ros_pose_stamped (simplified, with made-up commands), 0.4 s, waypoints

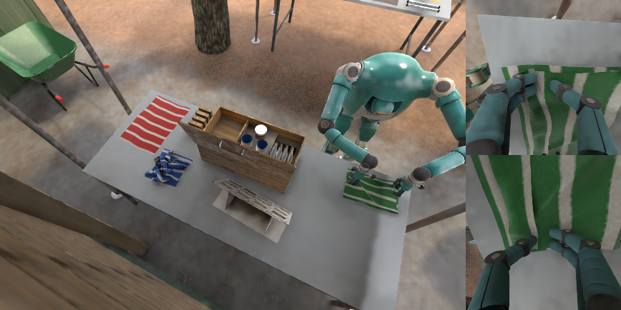R 528 -50 18, -3 0 -100, 99 -15 -3, 19, tips 0 -19 145, 12 17 146, -12 17 146. L 530 194 19, -3 0 -100, 99 -15 -3, 20, tips 0 19 146, 12 -18 147, -12 -18 147. Base. Camera 1285 -523 1382, -46 -17 -87, -29 96 -3
right_pose: {position: {x: 0.5282, y: -0.0495, z: 0.0184}, orientation: {x: -0.758, y: -0.652, z: 0.010, w: 0.009}}
right_gripper: {position: 0.0192}
right_thumb: {thumb_x: 0.0000, thumb_y: -0.0189, thumb_z: 0.1451}
right_index: {index_x: 0.0115, index_y: 0.0173, index_z: 0.1462}
right_middle: {middle_x: -0.0115, middle_y: 0.0175, middle_z: 0.1462}
left_pose: {position: {x: 0.5295, y: 0.1938, z: 0.0187}, orientation: {x: -0.758, y: -0.652, z: 0.012, w: 0.008}}
left_gripper: {position: 0.0197}
left_thumb: {thumb_x: 0.0000, thumb_y: 0.0190, thumb_z: 0.1455}
left_index: {index_x: 0.0115, index_y: -0.0177, index_z: 0.1465}
left_middle: {middle_x: -0.0115, middle_y: -0.0180, middle_z: 0.1465}
base: {forward: 0.0000, left: 0.0000, turn_left: 0.000}

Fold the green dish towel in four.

right_pose: {position: {x: 0.5271, y: -0.0491, z: 0.0143}, orientation: {x: -0.758, y: -0.652, z: 0.011, w: 0.010}}
right_gripper: {position: 0.0330}
right_thumb: {thumb_x: 0.0000, thumb_y: -0.0296, thumb_z: 0.1461}
right_index: {index_x: 0.0115, index_y: 0.0291, index_z: 0.1471}
right_middle: {middle_x: -0.0115, middle_y: 0.0288, middle_z: 0.1470}
left_pose: {position: {x: 0.5288, y: 0.1939, z: 0.0141}, orientation: {x: -0.758, y: -0.652, z: 0.013, w: 0.008}}
left_gripper: {position: 0.0319}
left_thumb: {thumb_x: 0.0000, thumb_y: 0.0290, thumb_z: 0.1455}
left_index: {index_x: 0.0115, index_y: -0.0281, index_z: 0.1465}
left_middle: {middle_x: -0.0115, middle_y: -0.0278, middle_z: 0.1464}
base: {forward: -0.0001, left: 0.0000, turn_left: 0.000}
